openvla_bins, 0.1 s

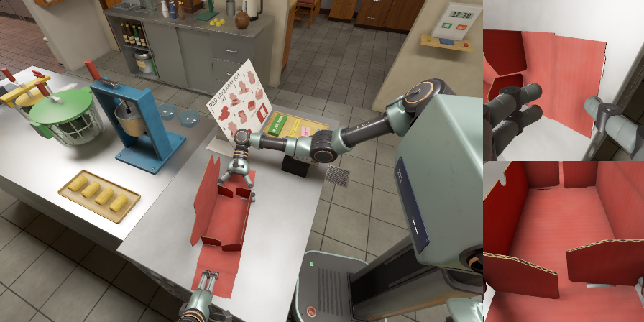R -30 137 895, -16 97 -17, -98 -14 12, 126, tips 0 -77 144, 12 78 143, -12 75 145. L -90 368 658, 12 5 99, -13 99 -3, 40, tips 0 29 146, 12 -28 146, -12 -28 146. Base. Camera 796, -1 -65 -76

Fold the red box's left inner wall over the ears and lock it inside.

128 128 128 128 128 128 245 128 128 128 128 128 128 128 128 128 128 131 130 128 128 128 82 128 128 128 128 128 128 128 128 128 128 128 128
